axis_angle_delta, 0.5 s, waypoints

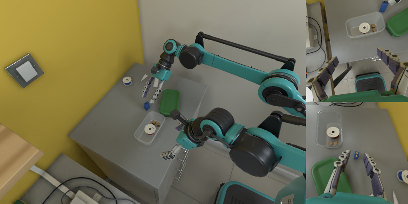R 822 -153 82, 19 60 -77, 95 -31 0, 44. L 619 32 116, 49 -1 -87, -1 -100 0, 116. Camera 510 305 720, 34 -53 -78, -87 -48 -5

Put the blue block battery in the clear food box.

right position: 0.4 1.2 -3.5; rotation: 0.03 0.04 1.00 2.6
left position: 0.0 0.0 0.0
